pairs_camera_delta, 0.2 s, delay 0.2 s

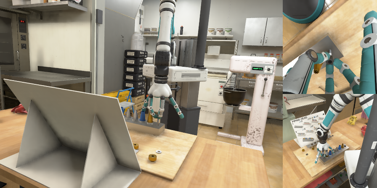R 78 96 903, -5 98 19, -45 15 -88, 12, tips 0 -13 146, 100 -33 140, 9 12 146, -9 12 146, -89 -29 145. Base. Camera 361, 6 -98 -19

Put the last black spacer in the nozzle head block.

position x=+0 y=+4 z=+1 rotation rx=-0.3 ry=-0.1 rz=+0.3 grip=-12 thumb thumb_x=+0 thumb_y=+11 thumb_z=-6 index index_x=+0 index_y=+0 index_z=+0 middle middle_x=-6 middle_y=-7 middle_z=-4 ring ring_x=+6 ring_y=-7 ring_z=-5 little little_x=+0 little_y=+0 little_z=+0 | base forward=+0 left=+0 turn_left=+0.0
